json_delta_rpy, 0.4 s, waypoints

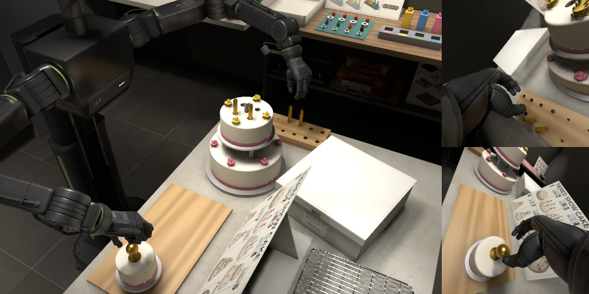R 501 -382 1058, 0 0 -100, 61 79 0, 44, tips 13 11 104, 20 67 105, 5 68 105, -8 34 56, -18 32 50. L 636 302 1093, -1 0 -100, -85 53 0, 26, tips 12 -20 104, 20 -59 106, 6 -59 106, -8 -34 55, -18 -33 50. Base. Camera 949 -733 1811, -37 64 -67, 88 48 -2

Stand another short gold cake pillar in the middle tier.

{"right": {"position": {"x": 0.3, "y": 0.2, "z": 0.0}, "thumb": {"thumb_x": 0.1, "thumb_y": 0.1, "thumb_z": 0.0}, "middle": {"middle_x": 0.0, "middle_y": 0.2, "middle_z": 0.0}, "ring": {"ring_x": 0.0, "ring_y": 0.1, "ring_z": 0.1}, "little": {"little_x": 0.2, "little_y": -0.1, "little_z": -0.1}}, "left": {"position": {"x": 20.8, "y": 47.3, "z": -64.9}, "rotation": {"roll": 0.0, "pitch": -0.6, "yaw": 1.5}, "thumb": {"thumb_x": 0.1, "thumb_y": -0.3, "thumb_z": 0.0}, "index": {"index_x": 0.0, "index_y": -0.3, "index_z": 0.0}, "middle": {"middle_x": 0.0, "middle_y": -0.1, "middle_z": 0.0}, "ring": {"ring_x": 0.0, "ring_y": 0.0, "ring_z": 0.1}, "little": {"little_x": 0.8, "little_y": 0.4, "little_z": 0.2}}, "base": {"forward": 0.1, "left": 0.1, "turn_left": 0.0}}
